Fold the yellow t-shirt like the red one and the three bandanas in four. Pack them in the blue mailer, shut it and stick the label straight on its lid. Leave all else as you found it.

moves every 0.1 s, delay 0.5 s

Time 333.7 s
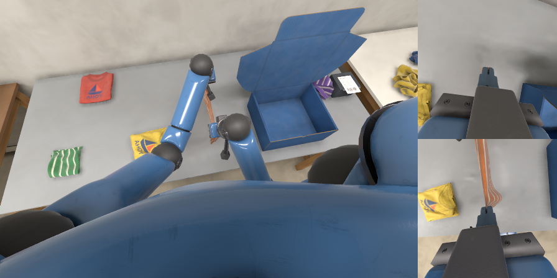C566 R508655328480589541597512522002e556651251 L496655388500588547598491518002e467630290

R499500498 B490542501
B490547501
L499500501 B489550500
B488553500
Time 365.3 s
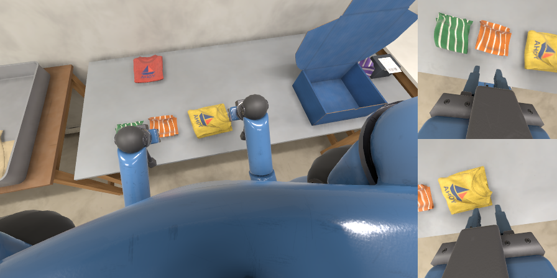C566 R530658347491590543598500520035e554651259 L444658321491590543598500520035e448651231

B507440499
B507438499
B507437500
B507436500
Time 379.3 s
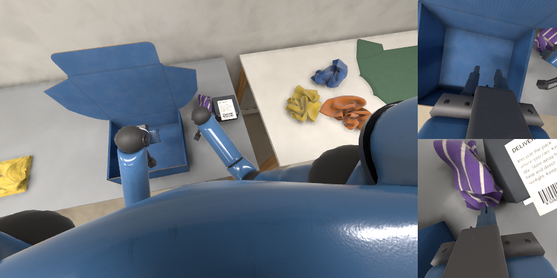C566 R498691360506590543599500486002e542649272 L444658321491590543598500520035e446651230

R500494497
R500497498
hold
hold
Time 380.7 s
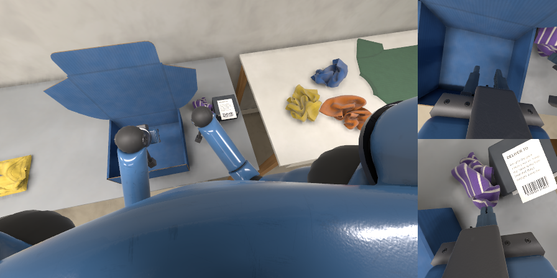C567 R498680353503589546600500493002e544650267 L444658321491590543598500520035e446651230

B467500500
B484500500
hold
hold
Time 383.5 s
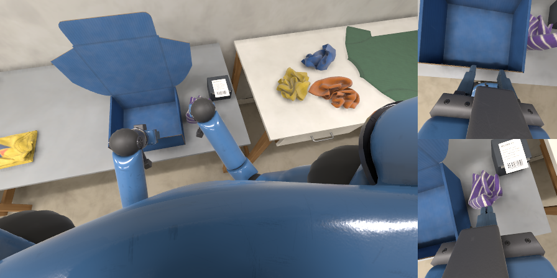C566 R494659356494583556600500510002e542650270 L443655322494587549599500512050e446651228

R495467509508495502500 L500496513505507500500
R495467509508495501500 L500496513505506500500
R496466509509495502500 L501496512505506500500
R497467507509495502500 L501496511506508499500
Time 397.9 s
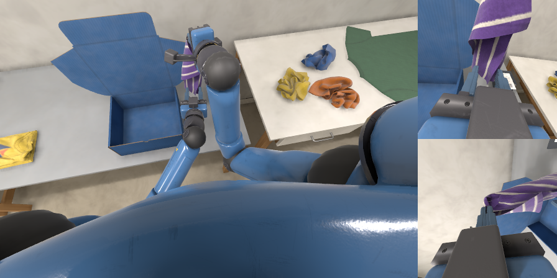C566 R489584369468531590510595471002e526640293 L486638365494517598600500506040e450651242

hold
L500500500500500500495
hold
L500499500500500500495
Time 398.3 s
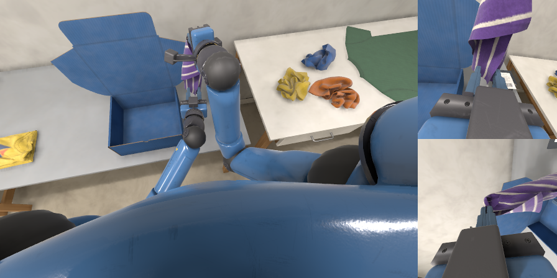C566 R489584369468531590510595471002e526640293 L486638365494518598600500506030e450651242

hold
L500500500500500500495
hold
L500500499500500500497
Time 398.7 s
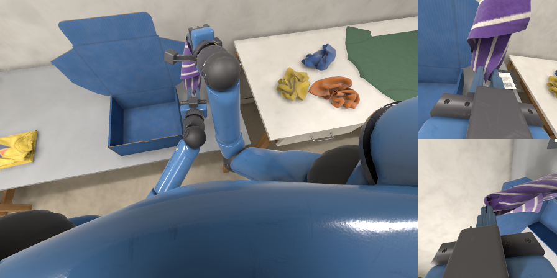C566 R489584369468531590510595471002e526640293 L486638365494518598600500506020e450651242

hold
L500499500501500500497
hold
L500500500
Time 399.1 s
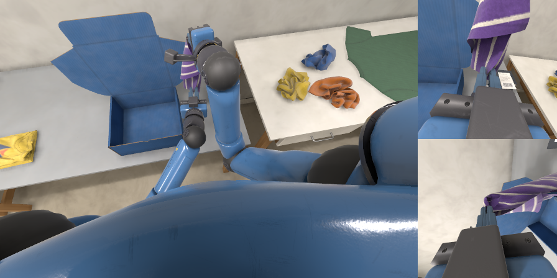C566 R489584369468531590510595471002e526640293 L486638365494518598600500506010e450651242

hold
hold
L500500500499500500504
hold
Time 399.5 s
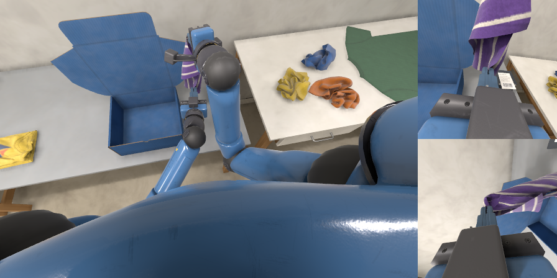C566 R489584369468531590510595471002e526640293 L486637365494517598600500506002e450651242

hold
hold
hold
hold
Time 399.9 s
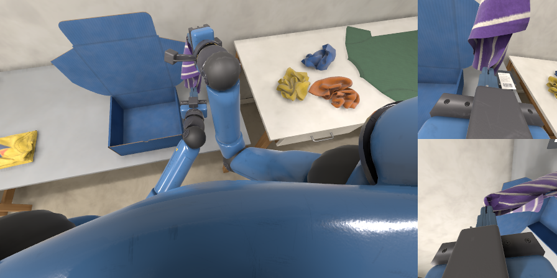C566 R489584369468531590510595471002e526640293 L486638365494517598600500506002e450651242

hold
hold
R500500500500500499500 L499499499
R501500500501499498500 L498499499
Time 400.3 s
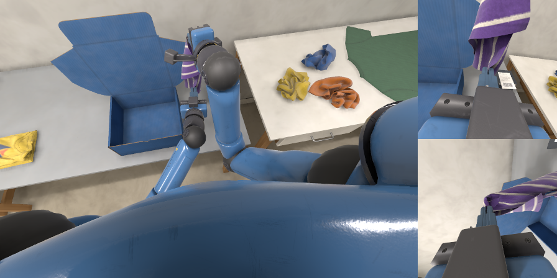C566 R489584369468531590510595471002e526640293 L486638365494518598600500506002e450651242

R502500500501498496500 L495499500
R502501500502497494500 L493497500
R503501500503496492500 L491496499
R504502501504496490500 L488494499499501500500
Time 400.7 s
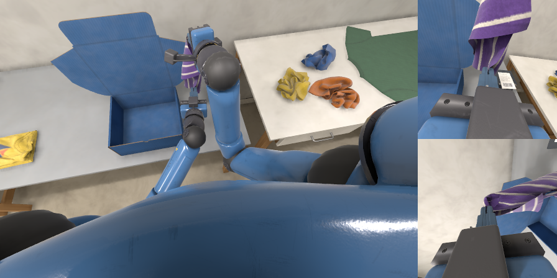C566 R489584369468531590510595471002e526640293 L486638365494518598600500506002e450651242

R504502501504495488500 L486492499
R505503501504494487500 L486491499499501500500
R506503501504494486500 L486490499499501500500
R505503501504495486500 L485489499499501500500
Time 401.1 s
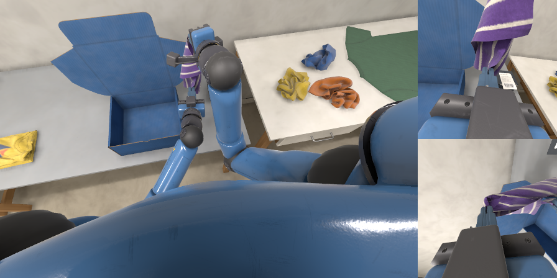C566 R490584369467531589517595473002e526640293 L484637365494518598600500506002e449651242

R505502501505495487500 L486488499499501500500
R506502500505494487500 L487487499
R506502500505494487500 L487487499499500500500
R506501500505494487500 L488487499499501500500
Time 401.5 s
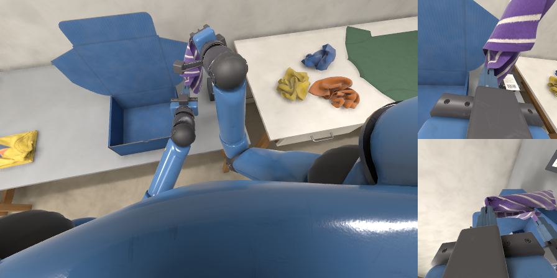C566 R492585370466532588538591482002e529641293 L478633365496520598600500504002e448651240

R506501500505493487500 L488485499499501500500
R506502500505493488500 L487483499
R506502500505494488500 L488482499499501500500
R506502500505494487500 L488482498
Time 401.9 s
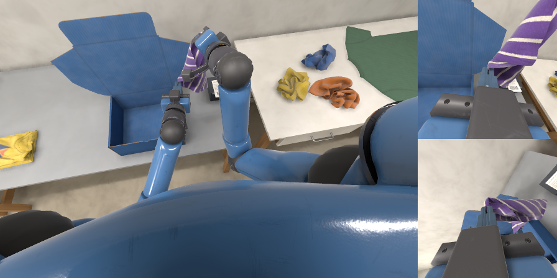C566 R495587370465532588557582493002e531641293 L472628364497521598600500503002e447651240

R506502499505493487500 L489481498
R505502499505493487500 L490481499499501500500
R505502500505494488500 L491481499
R505502500505494488500 L492480499499501500500
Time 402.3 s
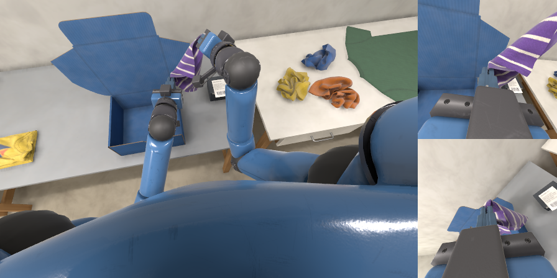C566 R497587370462533587572570505002e533642293 L466621364499522597600500501002e448651241

R504502500505493487500 L493480499
R503503501506493488500 L495478499499501500500
R503504501506493488500 L495478499
R504504500506493488500 L495477499499501500500
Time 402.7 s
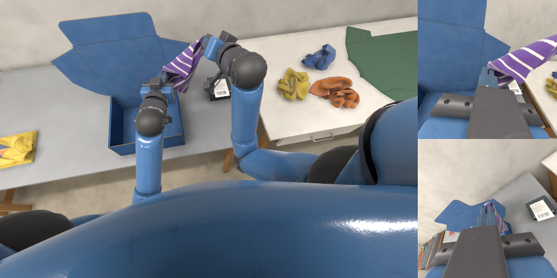C566 R500588370460534585583553518002e536643293 L462613363500524597600500500002e448651245

R503505500506493488500 L496477499499501500500
R503505501507494489500 L496477499499501500500
R502505501506494489500 L496478500499501500500
R501504500505494490500 L497480500499501500500
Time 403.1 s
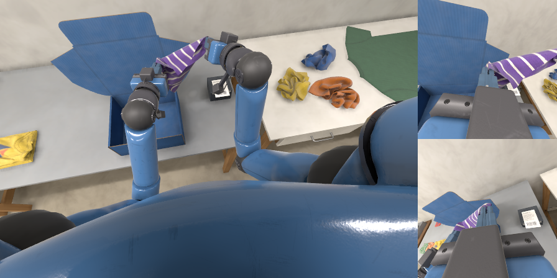C566 R501590370458534584589535530002e538643292 L459604363502525597600500498002e449650253

R501504500504495492500 L499483500
R501503500503496494500 L499487499
R501502499503498495500 L500491499
R500501499502499497500 L500494500
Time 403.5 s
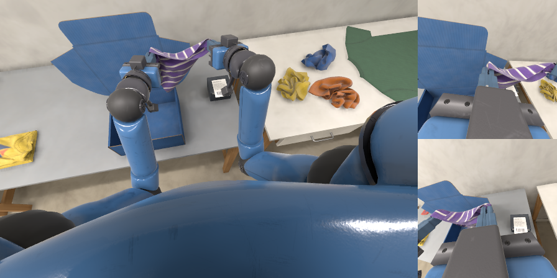C566 R503592371455534583590515542002e540644290 L457594362503526596600500497002e450647263

hold
R500500500
hold
hold
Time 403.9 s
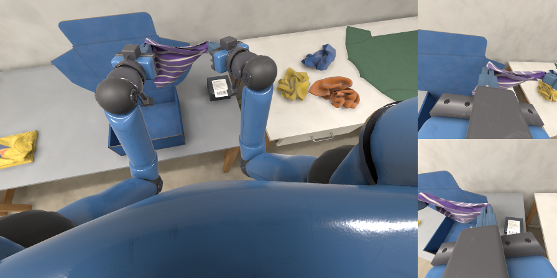C566 R503594371454534582587502549002e542645289 L456587362504527596600500496002e450644272

hold
hold
hold
hold
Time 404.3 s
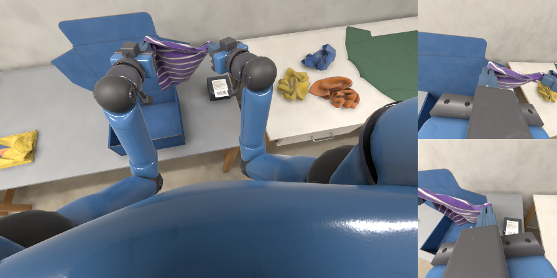C566 R503594371454534582587500549002e542645289 L456586362504527596600500496002e450643273

L500499500499501500500
hold
L500500499500500500500
hold
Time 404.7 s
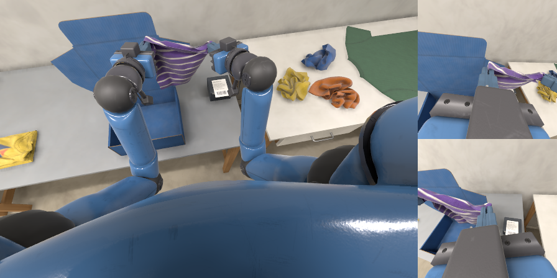C566 R503594371454534582587500549002e542645289 L456586362504527596600500496002e450643273

hold
hold
hold
hold
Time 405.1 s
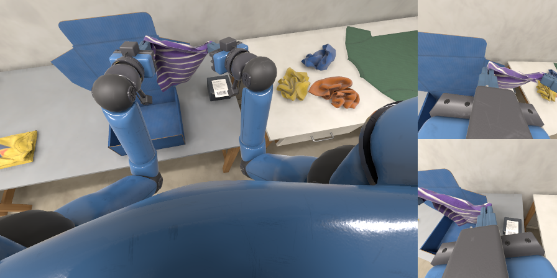C566 R503594371454534582587500549002e542645289 L456586362504528596600500496002e450643274

hold
hold
hold
hold
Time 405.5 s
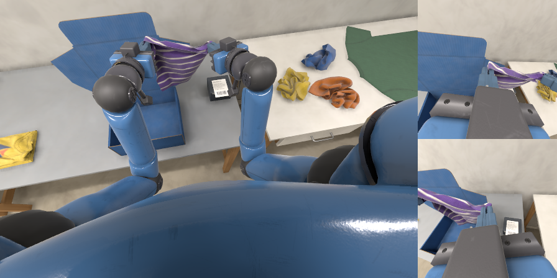C566 R503594371454534582587500549002e542645289 L456586362504528596600500496002e450643274

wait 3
B500501500
B500505500
B500510500
B500517500
B500523500
B501528500
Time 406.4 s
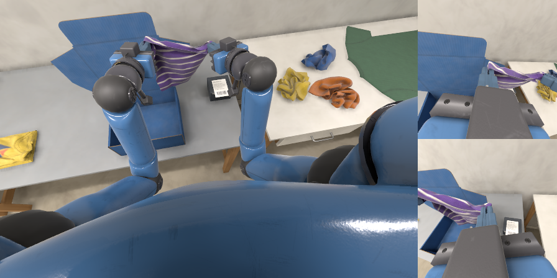C566 R503594371454534582587500549002e542645289 L456586362504528596600500496002e450643274

B501533500
B501538500
B501543500
B501546500
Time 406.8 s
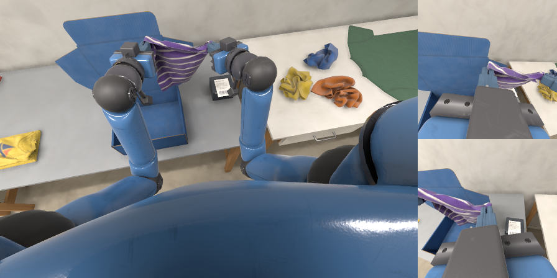C566 R503594370454534582587501549002e542645289 L456586362504528596600500496002e450643274

B501550500
B501554500
B501558500
L499500500 B501560500
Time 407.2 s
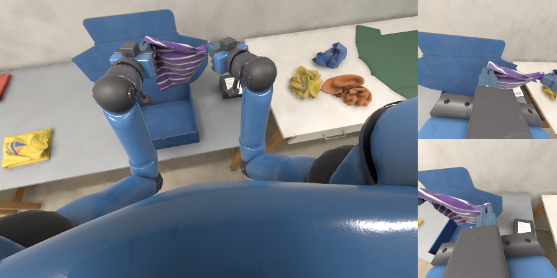C566 R503594370454534582587500549002e544645289 L456586362504528596600500496002e452643274

B502561500
B502563500
B501564500
B501565500
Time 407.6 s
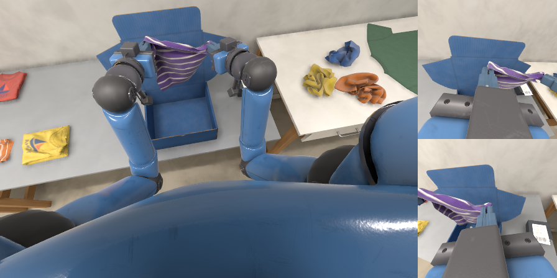C566 R503594371454534582587500549002e541645289 L456586362504528596600500496002e450643274

B501565500
B502565500
B501563500
B501561500
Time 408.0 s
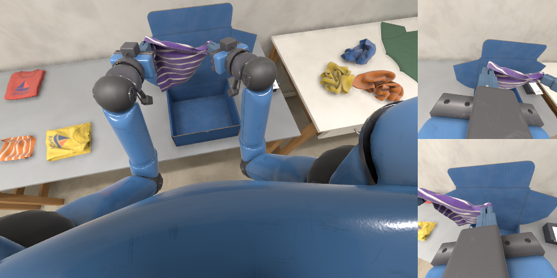C566 R503594370454534582587500549002e545645289 L456586362504528596600500496002e454643274

B501559500
B502557500
B502554500
B501550500
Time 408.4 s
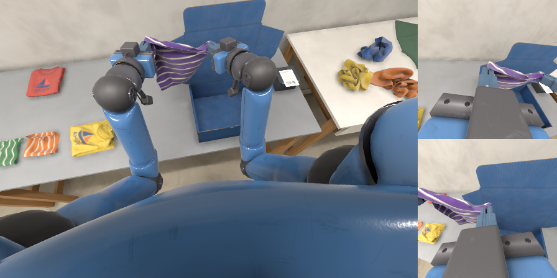C566 R503594371454534582587500549002e545645289 L456586362504528596600500496002e454643274

B501546500
B501542500
B501538500
B500533500
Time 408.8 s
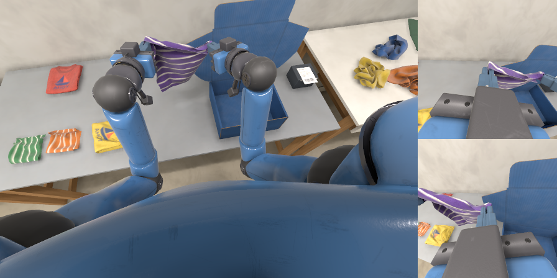C566 R503594371454534582587500549002e542645289 L456586362504528596600500496002e450643274

B500527500
B501521500
B501516500
B500511500
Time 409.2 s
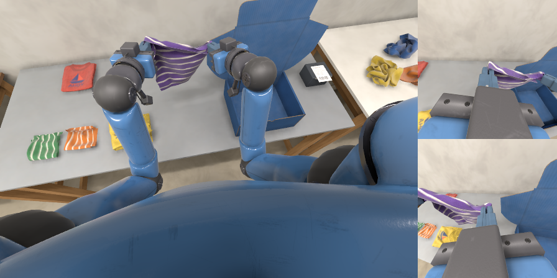C566 R503594371454534582587500549002e544645289 L456586362504528596600500496002e453643274

hold
hold
hold
hold
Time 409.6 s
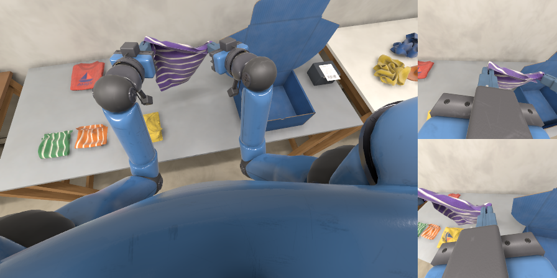C566 R503594371454534582587500549002e543645289 L456586362504528596600500496002e452643274

hold
hold
hold
hold
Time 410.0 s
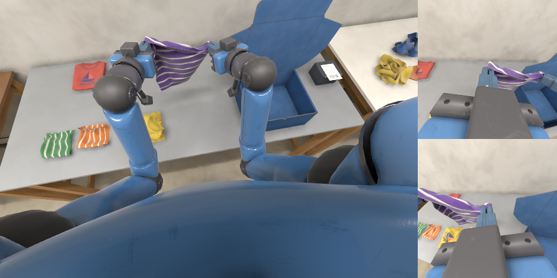C566 R503594371454534582587500549002e542645289 L456586362504528596600500496002e451643274

hold
hold
hold
R500501501 L499501501
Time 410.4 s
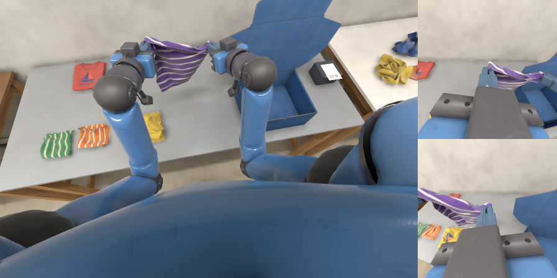C566 R503594370454534582587500549002e542645288 L456586362504528596600500496002e450643273

R499503503 L499502503500501500500
R499506506500499500500 L498504506500502500500
R500509510500498500500 L497506508499502500500
R500512513500498500500 L496509511499503500500
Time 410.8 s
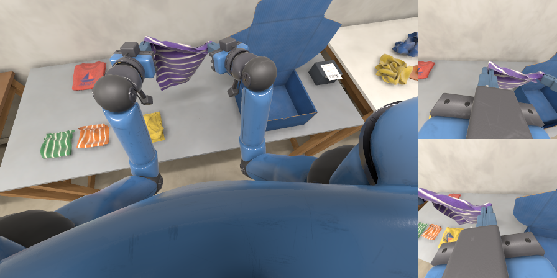C566 R503594371454534582587500549002e542645289 L456586362504528596600500496002e450643274

R500515516499497499500 L495511514499504500500
R499518518499496499500 L495514516498504500500
R498519519499496500500 L494515517498505500500
R498521519499497500500 L494516516498505501500
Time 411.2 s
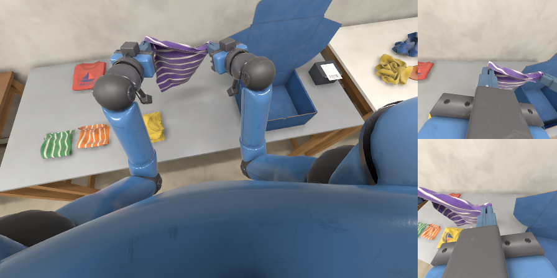C566 R503595372453534582587500550002e542646288 L456587364505528596600500494002e450643273

R499521518500497499500 L495516515499505501500
R500522516500496499500 L496517514499506500500
R500524514499495499500 L496519513498506500500
R500526512498495498500 L497520511497505501500
